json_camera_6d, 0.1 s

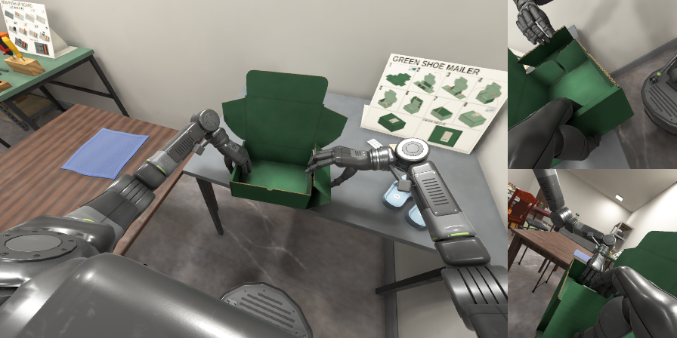R 207 24 617, -49 52 70, -83 -51 -21, 73, tips 15 4 126, 21 95 127, 4 88 125, -12 89 122, -28 90 109. L -66 21 746, -7 69 72, -97 -21 11, 3, tips 18 -47 122, 22 -65 124, 5 -66 124, -12 -66 121, -28 -88 110. Base. Head 20 51. Camera 626, -1 -61 -79
{"right": {"position": [0.207, 0.024, 0.617], "rotation": [-0.253, 0.683, -0.685, -0.833, -0.514, -0.205], "gripper": 0.073, "thumb": [0.015, 0.004, 0.126], "index": [0.021, 0.095, 0.127], "middle": [0.004, 0.088, 0.125], "ring": [-0.012, 0.089, 0.122], "little": [-0.028, 0.090, 0.109]}, "left": {"position": [-0.066, 0.021, 0.746], "rotation": [-0.229, 0.692, -0.685, -0.971, -0.212, 0.110], "gripper": 0.003, "thumb": [0.018, -0.047, 0.122], "index": [0.022, -0.065, 0.124], "middle": [0.005, -0.066, 0.124], "ring": [-0.012, -0.066, 0.121], "little": [-0.028, -0.088, 0.110]}, "base": [0.000, 0.000, 0.000], "head": [0.358, 0.888]}

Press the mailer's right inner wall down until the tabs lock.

{"right": {"position": [0.221, 0.026, 0.615], "rotation": [-0.253, 0.683, -0.686, -0.758, -0.580, -0.298], "gripper": 0.074, "thumb": [0.015, -0.001, 0.125], "index": [0.021, 0.097, 0.126], "middle": [0.004, 0.085, 0.125], "ring": [-0.012, 0.086, 0.122], "little": [-0.028, 0.087, 0.109]}, "left": {"position": [-0.066, 0.021, 0.746], "rotation": [-0.226, 0.690, -0.688, -0.972, -0.210, 0.109], "gripper": 0.000, "thumb": [0.021, -0.081, 0.100], "index": [0.020, -0.047, 0.117], "middle": [0.005, -0.059, 0.121], "ring": [-0.012, -0.061, 0.120], "little": [-0.028, -0.088, 0.110]}, "base": [0.000, 0.000, 0.000], "head": [0.360, 0.886]}
